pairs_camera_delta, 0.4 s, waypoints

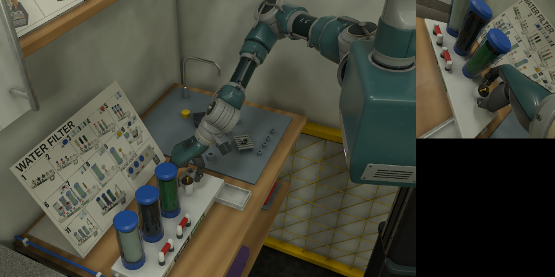R -59 116 1238, 1 77 63, -97 16 -17, 41, tips 15 19 124, 24 75 125, 6 75 125, -9 40 65, -21 39 59. Base. Camera 962, -2 -77 -64

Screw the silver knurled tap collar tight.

position x=+0 y=+0 z=+1 rotation rx=+0.2 ry=+2.3 rz=+1.8 grip=-13 thumb thumb_x=+0 thumb_y=+6 thumb_z=+0 index index_x=+0 index_y=-7 index_z=+0 middle middle_x=+0 middle_y=-8 middle_z=+0 ring ring_x=+0 ring_y=+0 ring_z=-1 little little_x=+0 little_y=+0 little_z=+0 | base forward=+0 left=+0 turn_left=+0.0
